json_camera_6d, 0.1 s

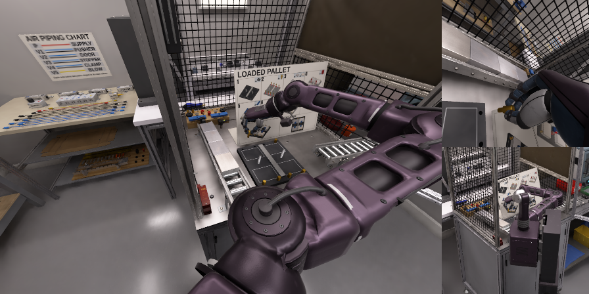R 109 -62 559, -7 61 79, -93 -32 16, 5, tips 12 29 104, 21 46 105, 5 47 105, -8 36 47, -19 35 42. Base. Head -60 43. Camera 449, 0 -73 -68
{"arm": {"position": [0.109, -0.062, 0.559], "rotation": [-0.352, 0.722, -0.595, -0.933, -0.320, 0.164], "gripper": 0.005, "thumb": [0.012, 0.029, 0.104], "index": [0.021, 0.046, 0.105], "middle": [0.005, 0.047, 0.105], "ring": [-0.008, 0.036, 0.047], "little": [-0.019, 0.035, 0.042]}, "base": [0.000, 0.000, 0.000], "head": [-1.050, 0.751]}

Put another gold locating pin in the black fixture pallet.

{"arm": {"position": [0.146, -0.066, 0.570], "rotation": [-0.264, 0.819, -0.510, -0.964, -0.231, 0.129], "gripper": 0.000, "thumb": [0.013, 0.037, 0.102], "index": [0.019, 0.041, 0.104], "middle": [0.005, 0.044, 0.104], "ring": [-0.008, 0.036, 0.048], "little": [-0.018, 0.035, 0.043]}, "base": [0.000, 0.000, 0.000], "head": [-1.050, 0.751]}
